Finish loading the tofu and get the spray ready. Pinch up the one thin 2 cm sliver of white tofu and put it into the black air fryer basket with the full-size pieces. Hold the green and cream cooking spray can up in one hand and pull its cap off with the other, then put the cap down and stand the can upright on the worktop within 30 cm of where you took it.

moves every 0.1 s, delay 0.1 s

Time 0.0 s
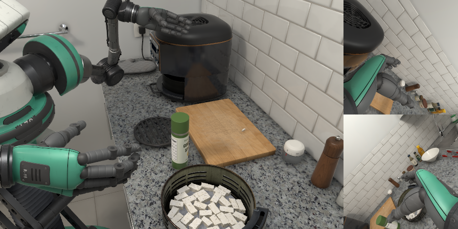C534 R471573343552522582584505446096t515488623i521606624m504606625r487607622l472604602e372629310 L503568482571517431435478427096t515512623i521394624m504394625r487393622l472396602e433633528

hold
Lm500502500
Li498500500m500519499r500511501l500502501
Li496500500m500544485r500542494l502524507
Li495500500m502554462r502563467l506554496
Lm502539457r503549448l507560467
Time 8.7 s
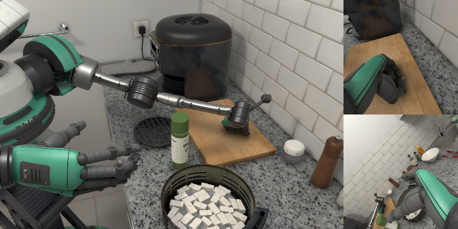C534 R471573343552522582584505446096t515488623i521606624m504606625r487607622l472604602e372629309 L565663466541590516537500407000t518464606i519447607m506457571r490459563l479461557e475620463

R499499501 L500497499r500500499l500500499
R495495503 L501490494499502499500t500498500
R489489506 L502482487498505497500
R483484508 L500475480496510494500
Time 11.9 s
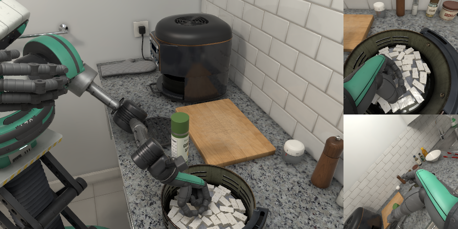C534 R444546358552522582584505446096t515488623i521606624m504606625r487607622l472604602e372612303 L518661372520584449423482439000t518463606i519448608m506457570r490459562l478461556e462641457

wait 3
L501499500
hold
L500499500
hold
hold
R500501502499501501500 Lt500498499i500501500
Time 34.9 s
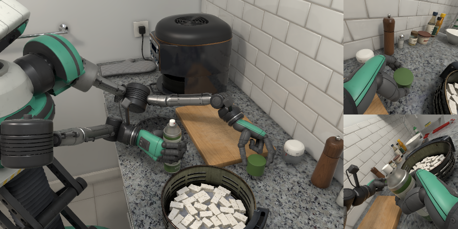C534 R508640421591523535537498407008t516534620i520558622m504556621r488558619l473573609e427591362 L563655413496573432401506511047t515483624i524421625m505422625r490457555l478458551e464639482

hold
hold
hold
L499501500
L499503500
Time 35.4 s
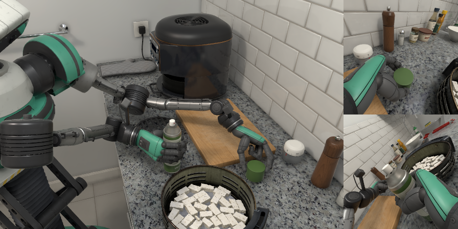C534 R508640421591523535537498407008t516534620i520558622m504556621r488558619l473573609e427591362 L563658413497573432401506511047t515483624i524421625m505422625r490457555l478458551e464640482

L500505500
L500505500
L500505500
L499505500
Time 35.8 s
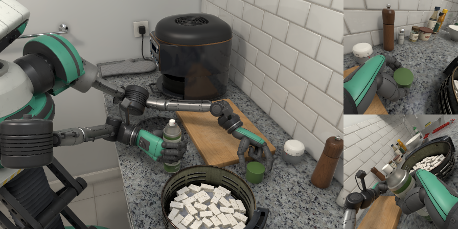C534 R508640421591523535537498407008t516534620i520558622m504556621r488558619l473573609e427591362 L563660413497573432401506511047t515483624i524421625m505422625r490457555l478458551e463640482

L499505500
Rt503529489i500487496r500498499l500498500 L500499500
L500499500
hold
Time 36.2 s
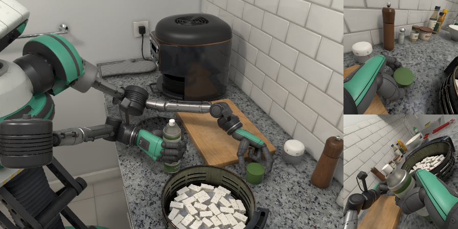C534 R507640421591523535537498407009t515533620i520558622m504556621r488559619l473573609e427591362 L563661413497573432401506511047t515483624i524421625m505422625r490457555l478458551e463640482

Rt504530487r501496499
hold
hold
Lt505448478i497528493m500527491
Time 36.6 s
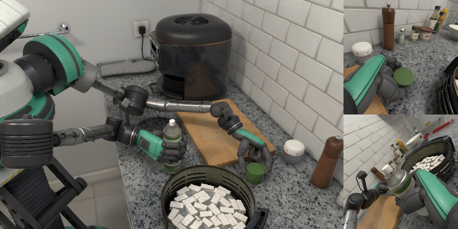C534 R508640421591523535537498407008t515534620i520558622m504556621r488559619l473574609e427591362 L563661413497573432401506511047t515483624i523421625m506422625r490457555l478458551e463640482

R500501500 Lt502475494i499513498m500513497
R500503500t504529488r500497499 Lt500501500i501500500m500501500
R499505500 Li500499500m500499500
R499504500 Lt500501500i500498500m500498500
R499504500e501500505 L499499500i500498500m500498500
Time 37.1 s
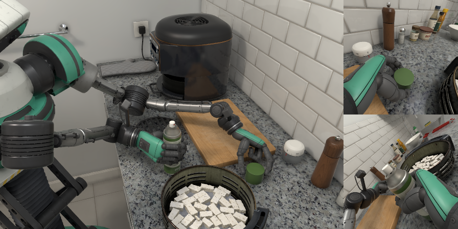C534 R508642421591523535537498407009t515534620i520558622m504556621r488559619l473574609e427592363 L563661413497573432401506511052t515487624i524419625m506420625r490457555l478458551e463640482

R500504500e500498503 Lt500502499i500496500m500496500
R500505500e500499503 Lt500510499i500491500m500491500r500502504l500502504
R500505499 Lt500512500i500487500m500487500r500501503l500501503
R499499500 Lt500513500i500484500m500484500r500502506l501502506
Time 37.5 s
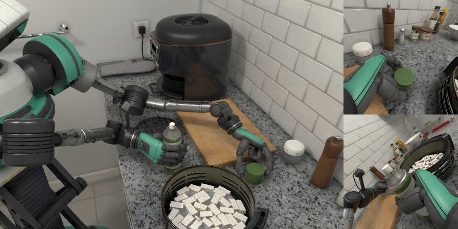C534 R508643421591523535537498407009t515534620i520558622m504556621r488559619l473573609e427592364 L563660413497573432401506511070t515495624i524409626m506411625r490458558l478459553e463640482

Lt500509500i500490500r500501504l501501503
Lt500505500i500497500m501496500l500500503
Lt500501500i500503500m501502500r500500502l500500502
Li500504500r500500502
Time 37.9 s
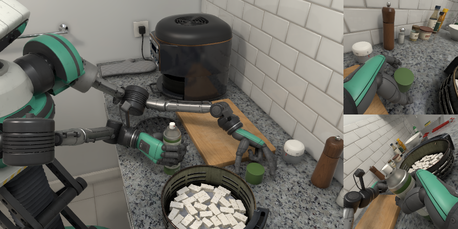C534 R508642421591523535537498407009t515534620i520558622m504556621r488559619l473574609e427591364 L563661413497573432401506511088t515504624i524401626m506401625r490459563l478460557e463640482

Lm500502500r500500502l500500502
Rt503521493i500491498r500499499l500498500 L500498501r500500502
Rt501506498i500497499r500499500l500499500 L500493503r500500502l501500501
Rt500499500i500500499m500501500r500501500l500501500 L500486505
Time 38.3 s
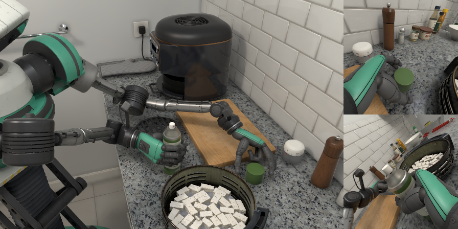C534 R508642421591523535537498407010t515532621i520560622m504556621r488559619l473574609e427591364 L563660413497573432401506511085t515503624i524403626m507403625r490460565l478460559e463640482

Ri500501500m500502500r500501500l500502500 L501479507
Rt500500499i500502500m500503500r500502500l500502500 L502475508
Rt500500499i500502501r500503500l500503500 L503470509
Rt500494501i500507501m500510502r500509501l500506500 L504468509
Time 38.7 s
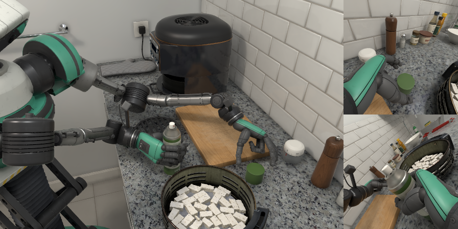C534 R507642421591523535537498407016t514529620i520562622m504559621r488562619l473576609e427591364 L564650416497573432401506511085t515503624i524403626m507403625r490460566l479460560e465637484

Rt501484503i500518502m500518503r500517502l500508500 L504469508
Rt501476504i500528502m500523504r500520502l500511500 L504473505
Rt500478502i501525501m500523502r500521501l500512498 L503477505
Rt500481501i501518500m500520501r500519500l500512496 L503481504
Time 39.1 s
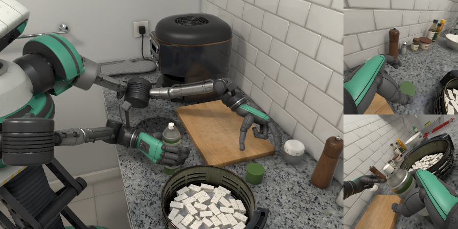C534 R507642421591523535537498407065t515506624i521590625m504584625r488585622l473590609e427591364 L565639419497573432401506511085t515503624i524403626m507403625r490460566l479460560e468633485

Rt500487500i500510500m500516500r500515500l500511495 L502487503
R500499500r500510500l500506498 L501492502
Rl500501500
R499499500l500500501
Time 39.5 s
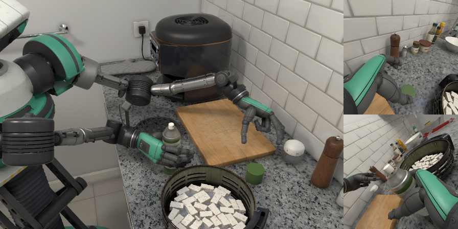C534 R508642421591523535537498407091t515493624i521600625m504600625r488601622l473600605e427591364 L566635420497573432401506511085t515503624i524403626m507403625r490460566l479460560e469631485

R496499498l499501500
R490498496
R481496492
R472495490
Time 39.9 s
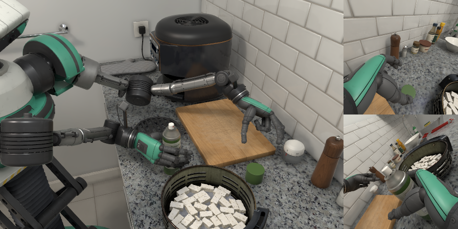C534 R504642420591523535537498407091t515493624i521600625m504600625r488601622l472600605e426590361 L566636420497573432401506511085t515503624i524403626m507403625r490460566l479460560e469631485

R464493487
R459492487
R460492487
R464493489
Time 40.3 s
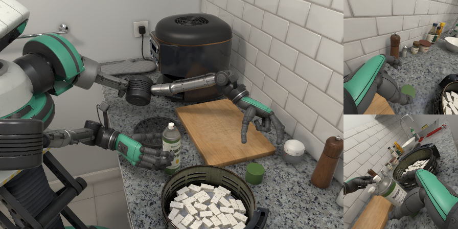C534 R488639415590524536537498407091t515493624i521600625m504600625r488601622l472600604e424585354 L566636420497573432401506511085t515503624i524403626m507403625r490460566l479460560e469631485

R470495491
R477496493
R487498496
hold
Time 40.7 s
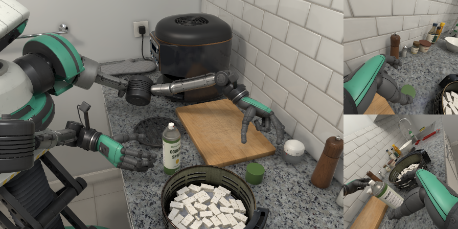C534 R479637412591523536537498407091t515493624i521600625m504600625r488601622l472600604e423583351 L566636420497573432401506511085t515503624i524403626m507403625r490460566l479460560e469631485

hold
hold
hold
hold
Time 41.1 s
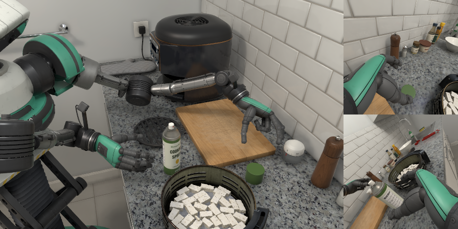C534 R479637412591523535537498407091t515493624i521600625m504600625r488601622l472600604e423584351 L566636420497573432401506511085t515503624i524403626m507403625r490460566l479460560e469631485

hold
hold
hold
hold
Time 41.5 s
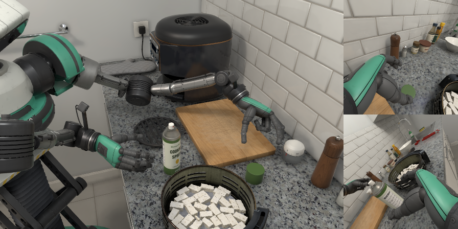C534 R479637412591523535537498407091t515493624i521600625m504600625r488601622l472600604e423584351 L566636420497573432401506511085t515503624i524403626m507403625r490460566l479460560e469631485

done
